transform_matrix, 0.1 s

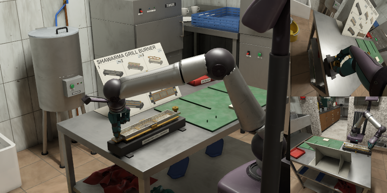R 503 326 92, -1 0 -100, 81 -59 -1, 18, tips 15 29 124, 24 62 125, 6 63 125, -10 40 61, -21 40 55. Base. Camera -659 1035 751, 75 -55 -36, -60 -80 -5
matrix: 0.592 0.806 -0.011 0.503 0.806 -0.592 0.003 0.326 -0.004 -0.010 -1.000 0.092; gripper: 0.018; thumb: 0.015 0.029 0.124; index: 0.024 0.062 0.125; middle: 0.006 0.063 0.125; ring: -0.010 0.040 0.061; little: -0.021 0.040 0.055
base: 0.000 0.000 0.000

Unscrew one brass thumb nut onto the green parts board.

matrix: -0.008 1.000 0.000 0.502 1.000 0.008 0.002 0.327 0.002 0.000 -1.000 0.092; gripper: 0.003; thumb: 0.016 0.043 0.121; index: 0.022 0.056 0.123; middle: 0.006 0.058 0.123; ring: -0.010 0.040 0.058; little: -0.021 0.040 0.053
